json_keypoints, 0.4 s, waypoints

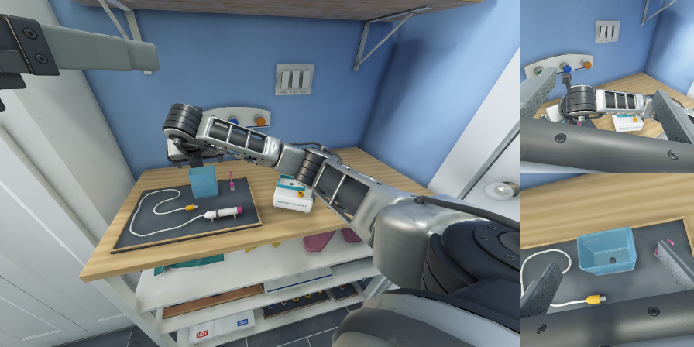R 596 -177 159, 62 -23 -75, -35 -93 0, 110. L 370 -48 429, 48 -87 -7, -87 -47 -12, 110. Camera 112 -52 419, 68 -49 -55, -59 -81 0
{"right": {"points": [522.0, -149.1, 249.2, 619.4, -116.4, 159.4, 573.3, -238.0, 159.2]}, "left": {"points": [311.8, 57.0, 437.7, 313.1, -78.5, 421.3, 426.5, -17.0, 437.2]}}

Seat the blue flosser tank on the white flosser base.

{"right": {"points": [571.6, -160.1, 159.5, 669.0, -130.7, 68.6, 618.4, -250.4, 68.5]}, "left": {"points": [311.7, 57.0, 438.1, 312.9, -78.5, 421.7, 426.4, -17.1, 437.7]}}
